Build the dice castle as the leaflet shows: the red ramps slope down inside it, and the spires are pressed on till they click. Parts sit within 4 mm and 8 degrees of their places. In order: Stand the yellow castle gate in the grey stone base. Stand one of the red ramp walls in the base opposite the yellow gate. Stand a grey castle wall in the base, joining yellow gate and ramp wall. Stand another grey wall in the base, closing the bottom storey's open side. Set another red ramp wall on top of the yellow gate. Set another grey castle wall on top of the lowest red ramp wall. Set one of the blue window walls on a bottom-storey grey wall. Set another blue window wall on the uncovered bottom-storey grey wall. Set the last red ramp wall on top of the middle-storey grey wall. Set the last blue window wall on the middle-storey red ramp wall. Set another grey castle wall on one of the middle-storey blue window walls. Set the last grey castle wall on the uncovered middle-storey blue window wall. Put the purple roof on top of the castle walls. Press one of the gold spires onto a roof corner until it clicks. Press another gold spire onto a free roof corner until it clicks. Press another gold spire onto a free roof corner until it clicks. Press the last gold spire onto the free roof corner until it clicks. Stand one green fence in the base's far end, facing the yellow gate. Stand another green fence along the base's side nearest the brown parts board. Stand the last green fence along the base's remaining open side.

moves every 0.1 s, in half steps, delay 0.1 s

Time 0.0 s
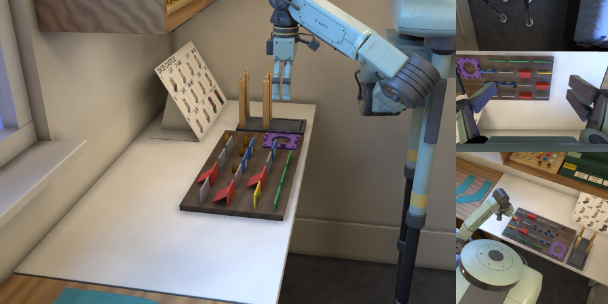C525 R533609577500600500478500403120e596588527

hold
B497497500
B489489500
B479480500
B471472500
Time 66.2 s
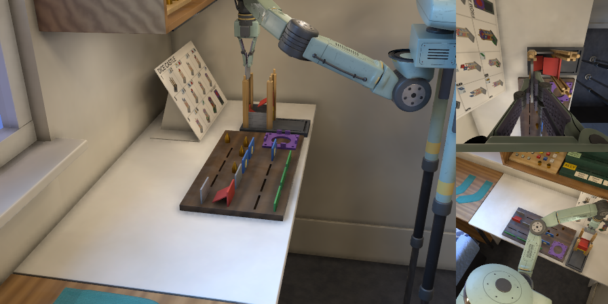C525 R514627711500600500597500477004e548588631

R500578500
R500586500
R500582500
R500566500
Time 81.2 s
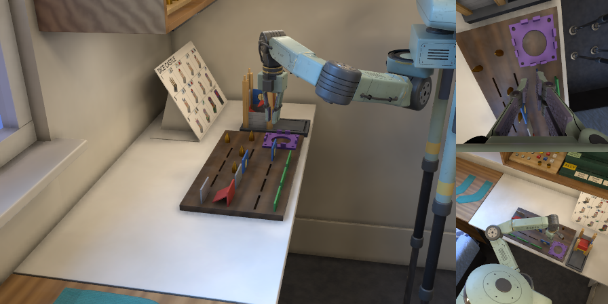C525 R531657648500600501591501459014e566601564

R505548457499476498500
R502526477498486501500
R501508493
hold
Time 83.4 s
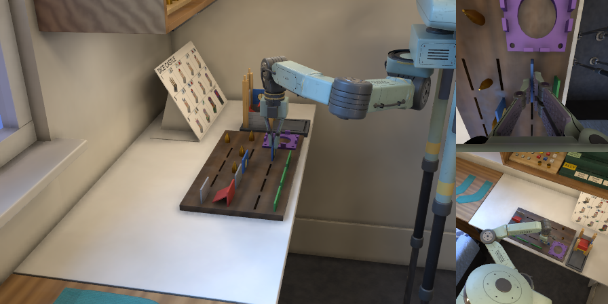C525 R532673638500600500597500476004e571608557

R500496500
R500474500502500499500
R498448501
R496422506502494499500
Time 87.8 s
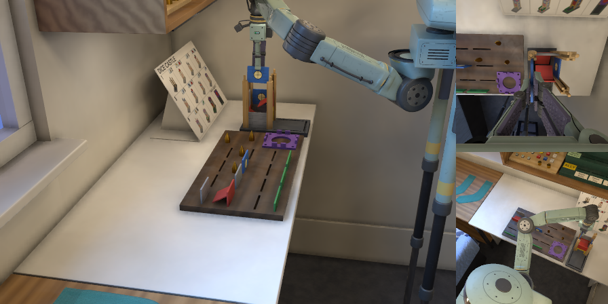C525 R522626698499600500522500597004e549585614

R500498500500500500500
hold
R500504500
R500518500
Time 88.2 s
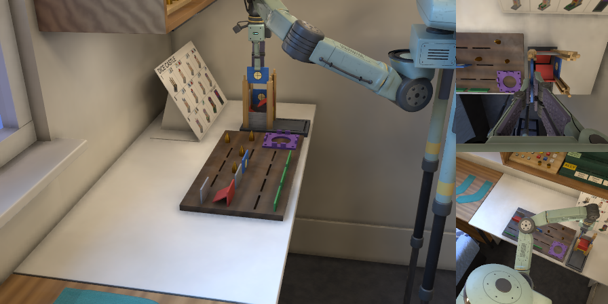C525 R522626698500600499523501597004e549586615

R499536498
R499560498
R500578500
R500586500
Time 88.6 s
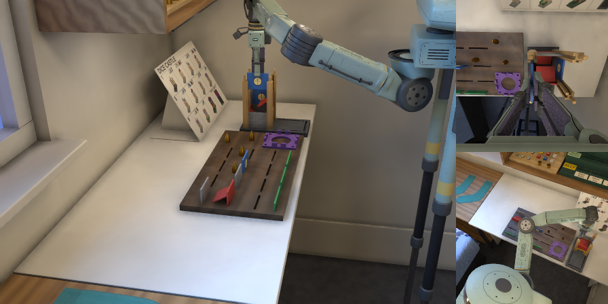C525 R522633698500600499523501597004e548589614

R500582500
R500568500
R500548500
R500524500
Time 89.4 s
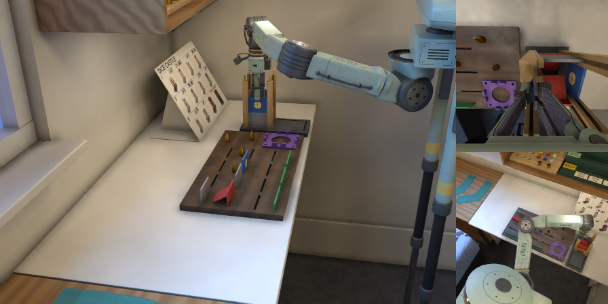C525 R522654698500600499523501597004e545597611

R500500500500500500508
hold
hold
R500486500
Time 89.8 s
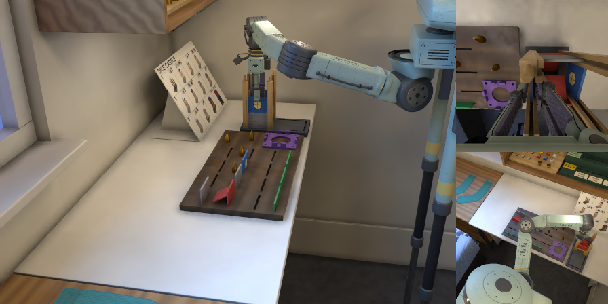C525 R522654698500600499523501597014e545597611

R500462500
R500432500
R500406500
R499402498
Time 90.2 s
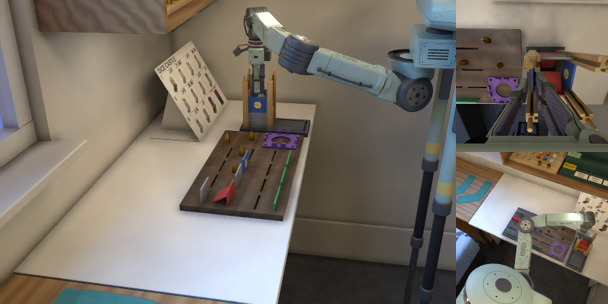C525 R522643698500600499523501597014e546594612

R498416492500496500500
R493444470500488500500
R487478435500478500500
R482508408500470500500e515504420
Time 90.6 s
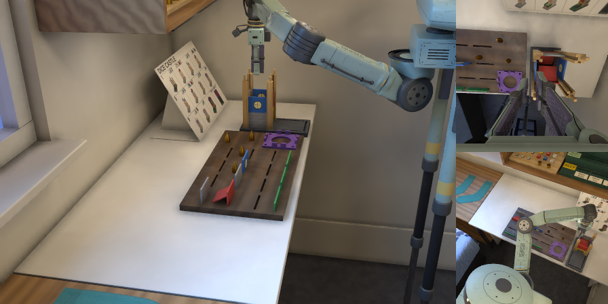C525 R521628694500600499517501599014e549586612

R480524400500466500500
R478532396500462500500
R480534396500464500500
R480534396499464498500
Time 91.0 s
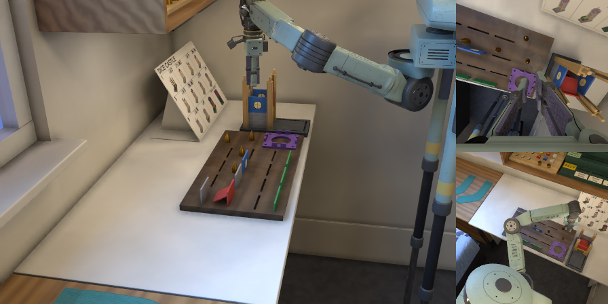C525 R517633672500600500491500600014e553587594

R479532394499464498500
R479532394500464500500
R480532396500464500500
R480530396499464498500
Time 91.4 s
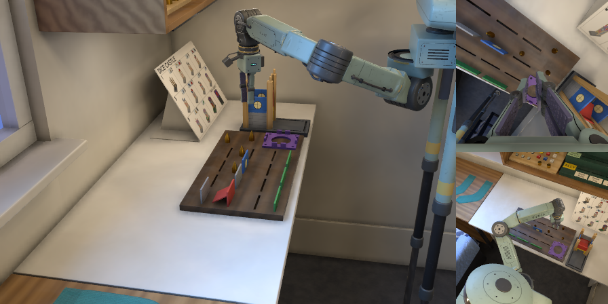C525 R512640650500600500465500594014e561590577

R478530396500464500500
R477532395498462501500e538520447
R480532396498464501500
R480532396500464500500
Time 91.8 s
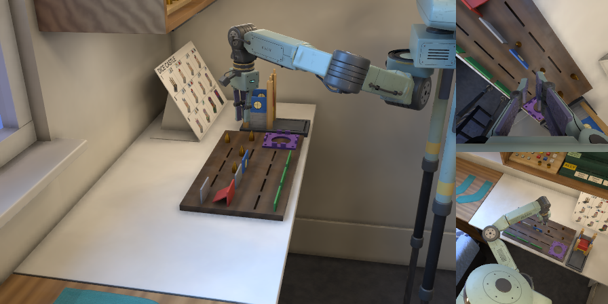C525 R507647627500600500441500581014e569593564

R480534396500464500500
R480536396500464500500
R480536400498466501500
R480536400497464499500
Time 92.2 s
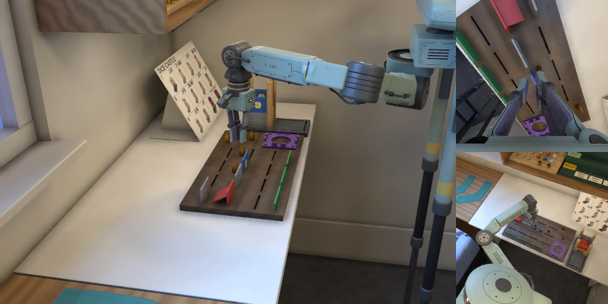C525 R503654605500600501422500562014e577597556

R479538398500464500500
R478538396500464500500
R481538397498466501500
R483536410498468501500
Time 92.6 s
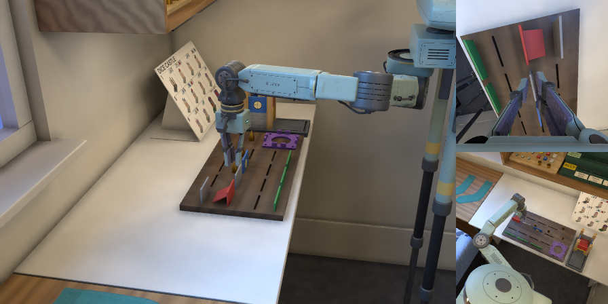C525 R498662583501600501408500540014e582601551

R485530427498474501500
R491518455498484501500
R496506479
hold
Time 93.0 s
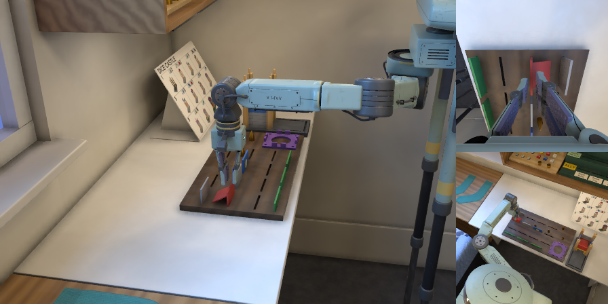C525 R495668570500600500403500524014e583605549

R500500500
R501500502500500500500
R501506502
R500514500
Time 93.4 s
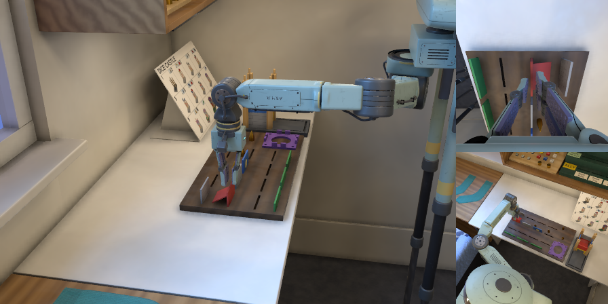C525 R496668570500600500403500524014e583605549

R500522500
R500524500
R500518500500500500486
hold
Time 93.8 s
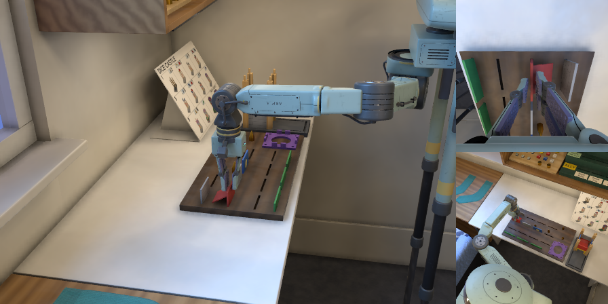C525 R496672570500600500403500524014e583607548

hold
hold
hold
hold
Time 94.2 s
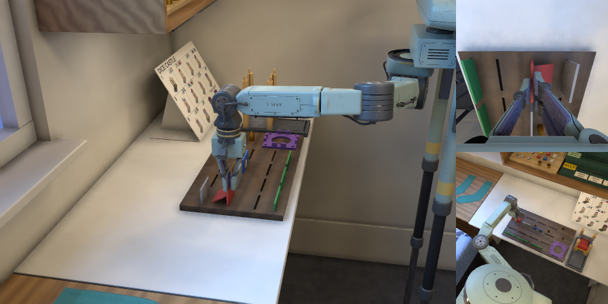C525 R496673570500600500403500524004e583607548

hold
hold
R500486500
R500460500
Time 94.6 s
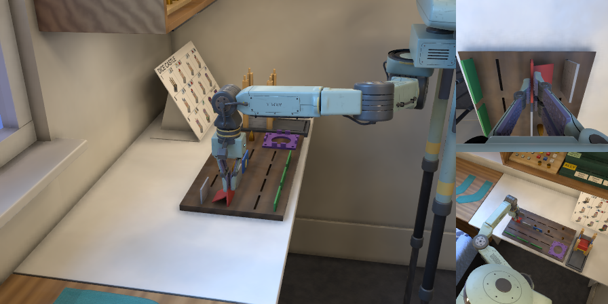C525 R496673570500600500403500524004e583607548

R501434506498504501500
R501418515498510501500
R505420540500526500500
R509430570500546500500
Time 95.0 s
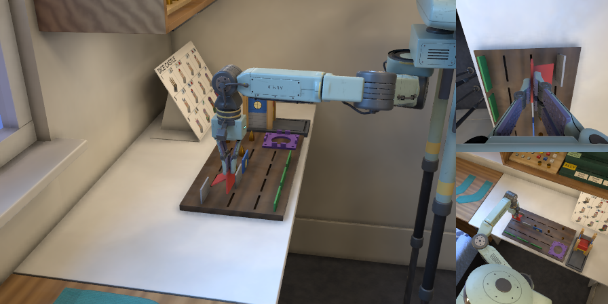C525 R496658572499600499404500529004e584601550

R511442591498560501500
R511452600497564499500e479486520
R511458600500564500500
R512462602500564500500
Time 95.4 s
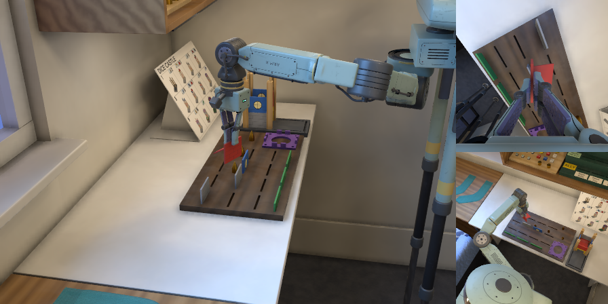C525 R498646592499600498426500567004e581595554

R513462604500566500500
R513462604500566500500
R511462605500566500500
R511462605501566502500
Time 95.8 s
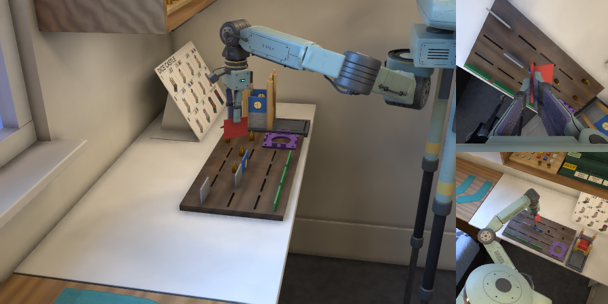C525 R501638614498600499466500594004e575593560

R512462602501564502500
R513460604501566502500
R513460604500566500500
R513460604500566500500
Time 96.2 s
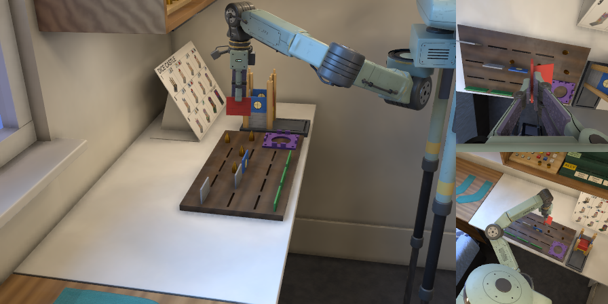C525 R504629636496600500515500599004e567590569

R513462604501564502500
R514462605503566501500
R513466604503566501500
R510470603503564501500
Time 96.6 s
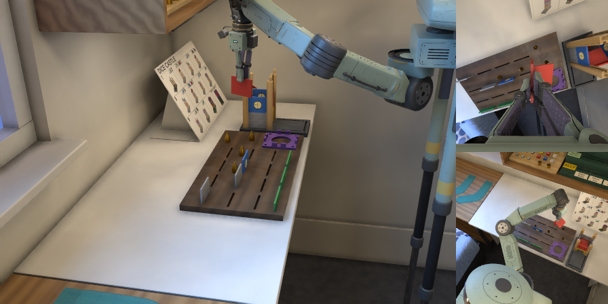C525 R507621658497600503560500580004e558588583

R512474602501564502500
R513480604501566502500
R513486604501566502500
R512494602503564501500
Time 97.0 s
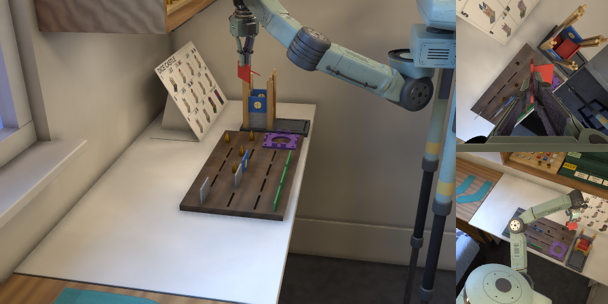C525 R510616680498600504590500543004e551587600

R512500602503564501500
R512506602503564501500
R510508594503560501500
R506510578503550501500
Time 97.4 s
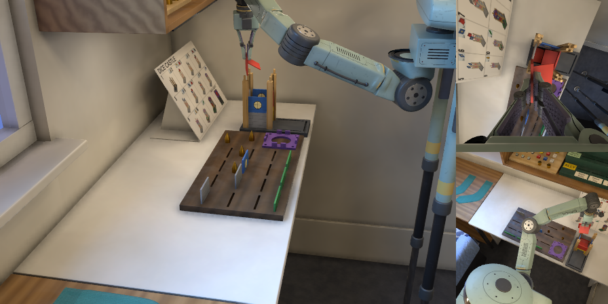C525 R513616702501600506600499497004e547589620

R503508550503532501500
R501504520501514502500
hold
hold
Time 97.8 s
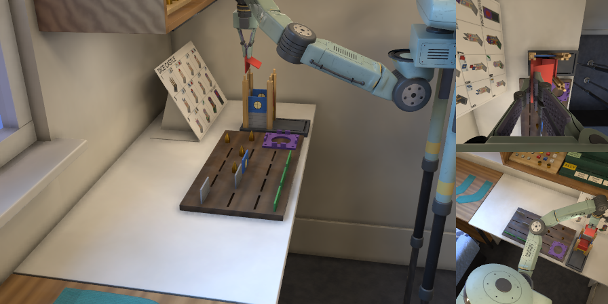C525 R513617711501600507597500477004e546591631

hold
hold
R500518500
R503536501
R501540497
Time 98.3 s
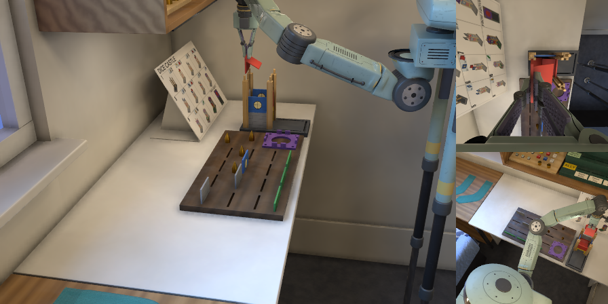C525 R514619711501600507597500477004e546591630

R500528496
R500516500494500501500
R501510506486500503500
R501506506
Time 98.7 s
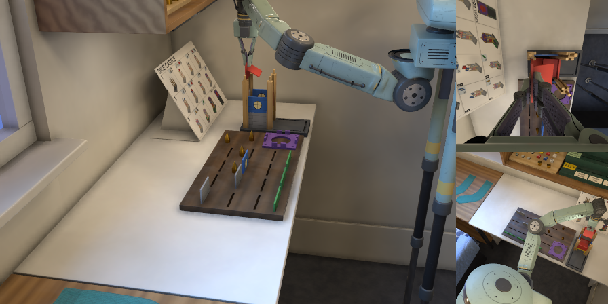C525 R514625711501600505597500477004e545594628

R499502503496500502500
R499500498
R500500500
R500504500
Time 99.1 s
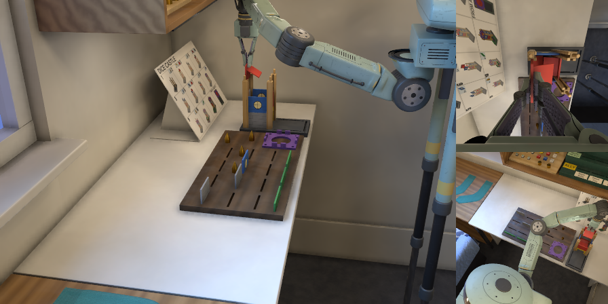C525 R514626711500600501597500477004e545594631

R500524500
R500548500
R500560500
R500554500
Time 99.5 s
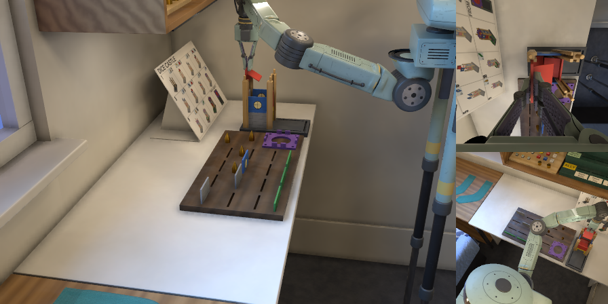C525 R514631711500600500597500477004e544596630

R500534500
hold
hold
hold
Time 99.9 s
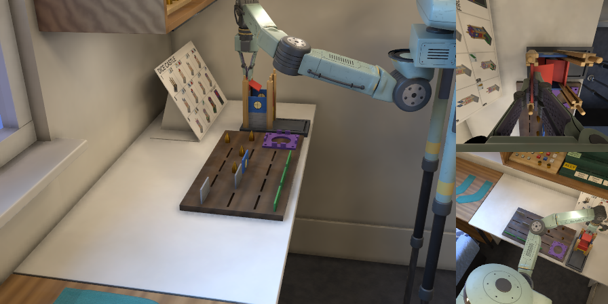C525 R514639711500600500597500477004e543600629

hold
R501500502500500500510
R501500502500500500508
R500500500
hold
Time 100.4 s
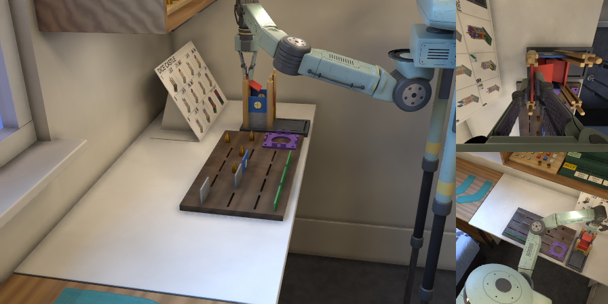C525 R514639712500600500597500477012e543600629

R500496500
R500476500
R501454497
R502442486
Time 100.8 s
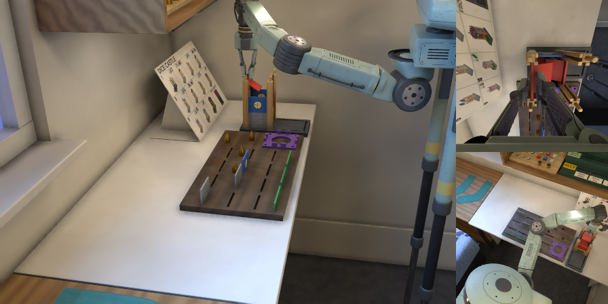C525 R514635712500600500597500477014e543599629

R500448466
R498472436
R499496406e500508412
R498516395
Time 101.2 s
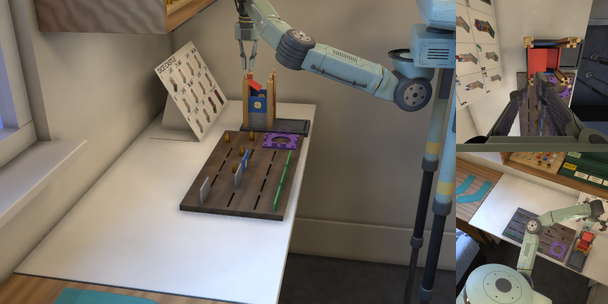C525 R514627701499600500597501477014e545594624

R496528396
R494538397e520502400
R493544400e527500403
R491550399499502498500
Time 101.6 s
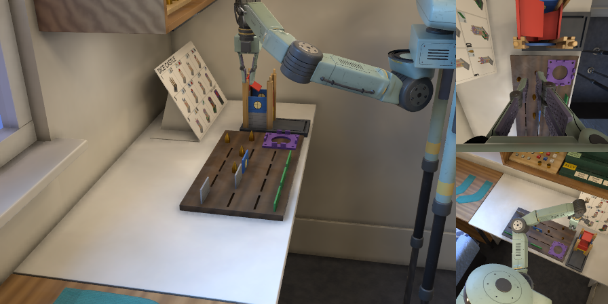C525 R513633679499600500597501477014e547597602

R490552406
R489554404
R491554404
R493554403
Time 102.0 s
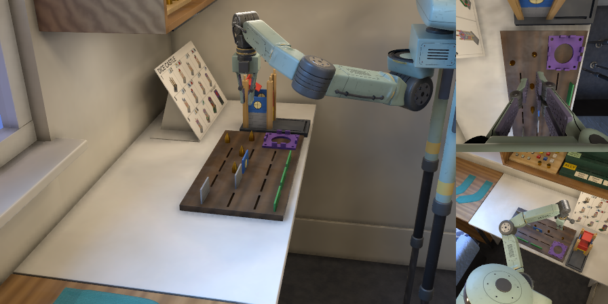C525 R511644659500600501597500476014e552602583

R494554404
R494552406
R494552406
R494556404
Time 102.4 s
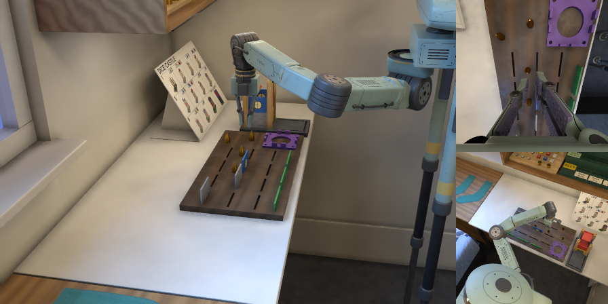C525 R509656638500600501597500476014e560610568

R494554411
R496544426
R498532443
R499516471
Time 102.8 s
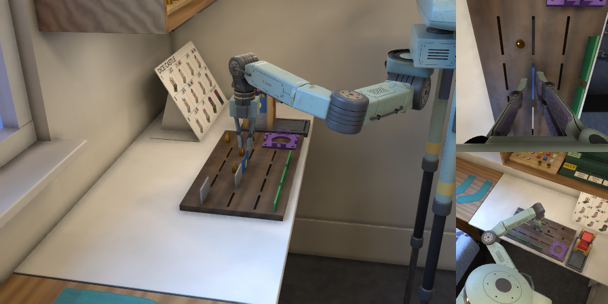C525 R508666621500600501597500476014e569616557

R500506491
hold
hold
R500510500
R498520501
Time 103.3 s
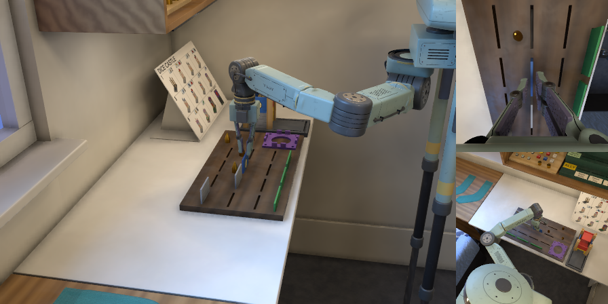C525 R508668618500600500597500476014e571618555

R498524501
R498520501
R500512500
hold
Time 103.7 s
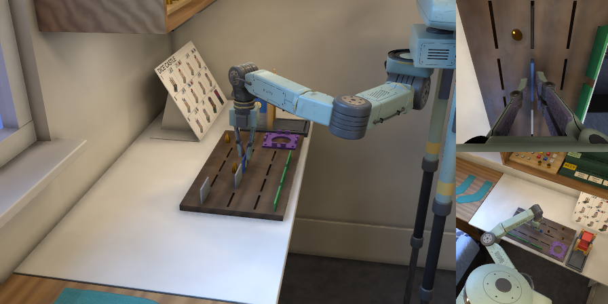C525 R507672618500600500597500476014e571620555

hold
R500500500500500500486
hold
hold
hold
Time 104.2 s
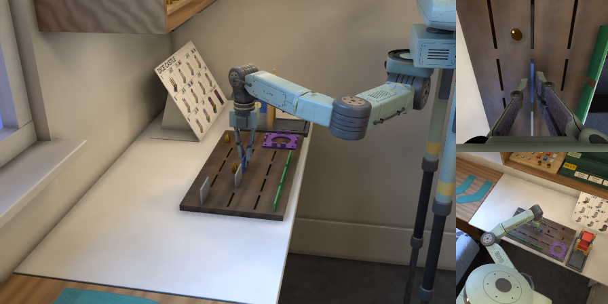C525 R507673618500600500597500476010e571620555

hold
hold
hold
hold
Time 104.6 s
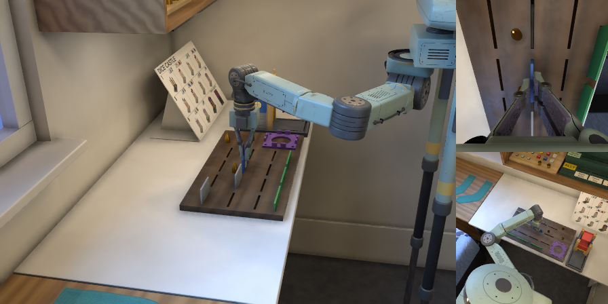C525 R507673618500600500597500476004e571620555

R500496500
R500476500
R500450500
R502422508502500499500
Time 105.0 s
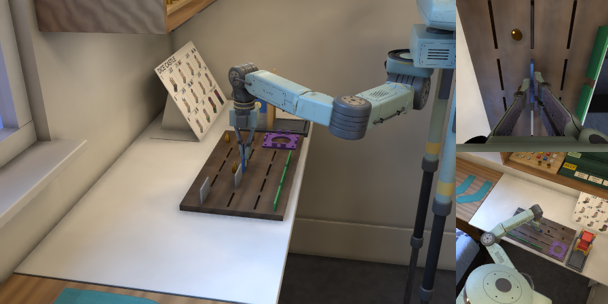C525 R507671618500600500597500476004e571619555

R507408521e495438516
R515412546502500499500e492426524
R523422571e485434532
R525434584502500499500
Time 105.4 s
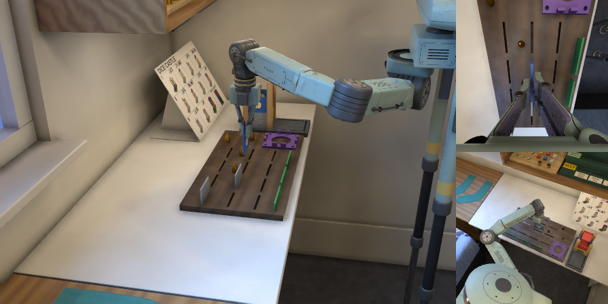C525 R509653623500600501597500476004e570607558

R527438587
R526438586502500499500
R527436587
R526436586504500498500
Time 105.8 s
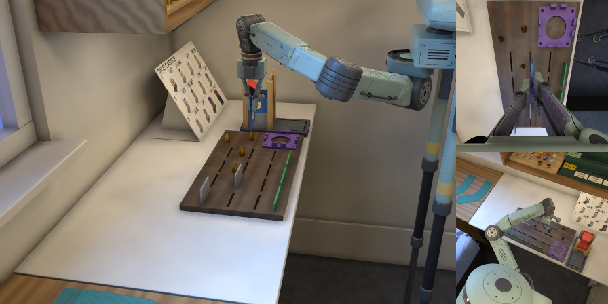C525 R515639642500600502597500476004e565597568

R526436586e471472558
R526436586e471476562
R527438587503498501500
R529448591
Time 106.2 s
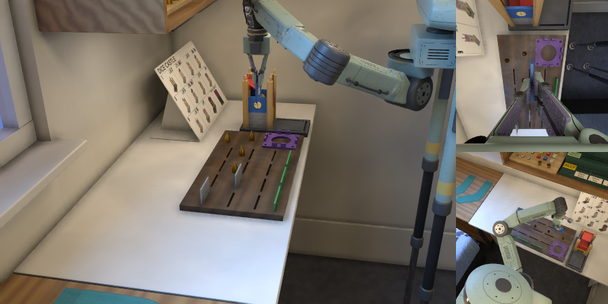C525 R521625660501600503597500476004e559590581

R529456595502500499500
R530474602502500499500
R531490603
R532502605504500500500
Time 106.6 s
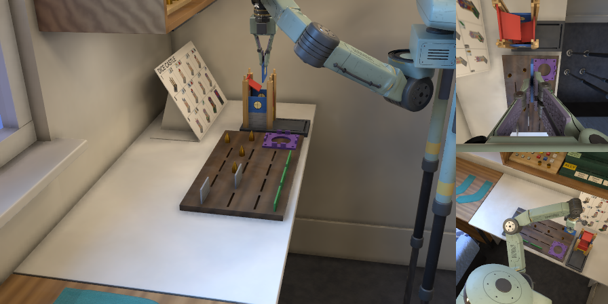C525 R527616680502600504597499477004e555583597

R531508603e478506579
R523512585e482510566
R517510563503500501500
R510504533
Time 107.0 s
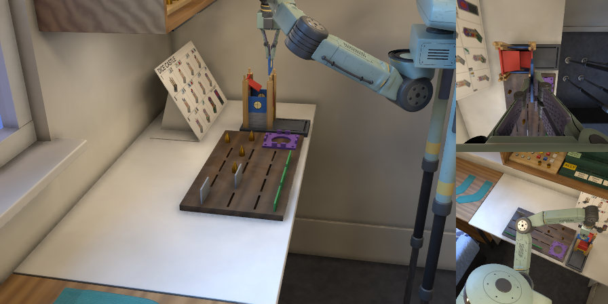C525 R534617701502600506597500477004e551583614

R503502510
hold
hold
R500518500
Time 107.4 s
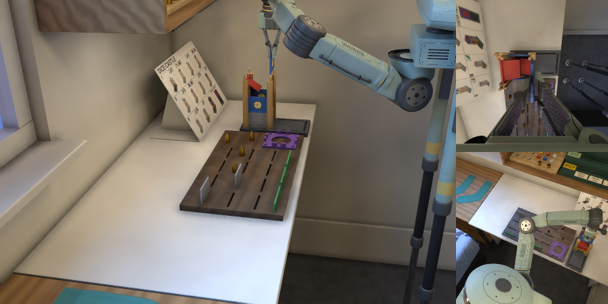C525 R535617706501600507597500477004e550583617

R500536500500498500500
R499540498
R500528496
R500516500494500501500
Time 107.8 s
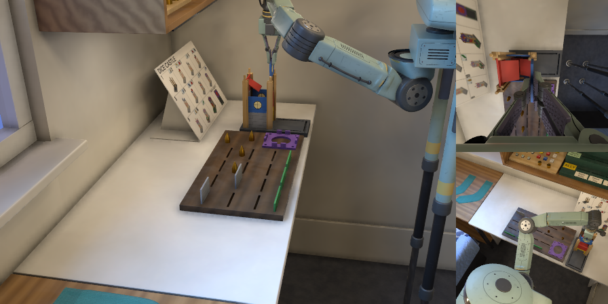C525 R535623706501600507598500478004e549585615

R501512506487500505500
R501508506488500504500
hold
hold
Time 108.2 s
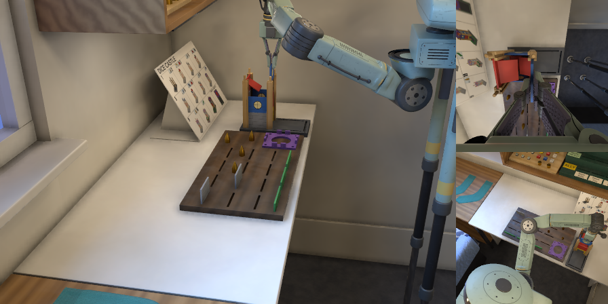C525 R535626707499600500597501478004e549585619

hold
R500524500
R500550500
R500562500
